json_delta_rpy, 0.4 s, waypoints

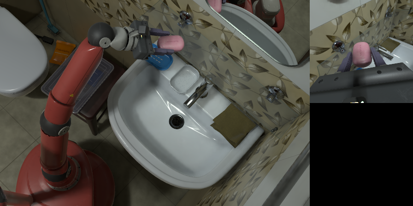R 376 -422 1134, 13 -91 -40, -99 -14 0, 55. Camera -131 -268 2046, 32 -11 -94, -4 -99 10

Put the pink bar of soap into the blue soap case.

{"arm": {"position": {"x": 7.8, "y": 56.7, "z": -78.3}, "rotation": {"roll": 5.9, "pitch": 2.6, "yaw": -26.3}, "grip": 0.47}}
